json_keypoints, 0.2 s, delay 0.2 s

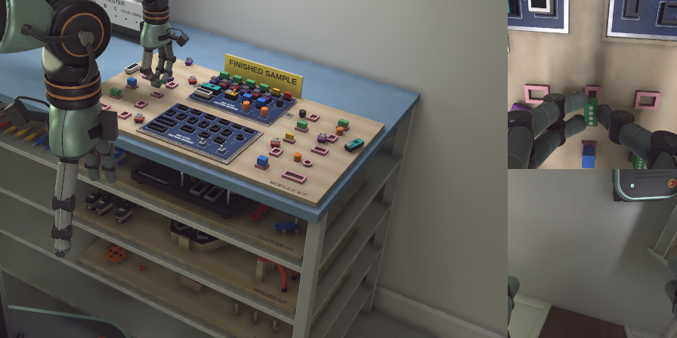R 327 -369 1069, 0 0 -100, 0 100 0, 126, tips 0 -75 146, 12 74 147, -12 74 147. L 216 431 841, 0 1 -100, -37 -93 -1, 6, tips 0 11 145, 12 -12 146, -12 -12 146. Base. Camera 586 -1018 1584, -7 83 -55, 99 13 6
{"right": {"points": [327.4, -369.2, 1189.2, 327.3, -442.1, 1069.1, 327.3, -296.0, 1069.4], "thumb": [0.0, -74.9, 145.6], "index": [11.5, 73.6, 146.7], "middle": [-11.5, 73.6, 146.7]}, "left": {"points": [216.6, 430.6, 961.4, 211.5, 419.2, 841.4, 221.3, 443.5, 841.5], "thumb": [0.0, 11.1, 144.9], "index": [11.5, -12.4, 146.0], "middle": [-11.5, -12.1, 145.9]}, "base": [0.0, 0.0, 0.000]}

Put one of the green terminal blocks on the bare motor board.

{"right": {"points": [327.5, -368.8, 1189.3, 327.3, -441.7, 1069.3, 327.3, -295.6, 1069.4]}, "left": {"points": [269.1, 388.0, 985.0, 266.7, 383.0, 864.7, 274.2, 401.5, 865.4], "thumb": [0.0, -9.8, 133.3], "index": [11.5, 4.5, 139.0], "middle": [-11.5, 3.4, 138.7]}, "base": [-0.1, 0.0, 0.000]}
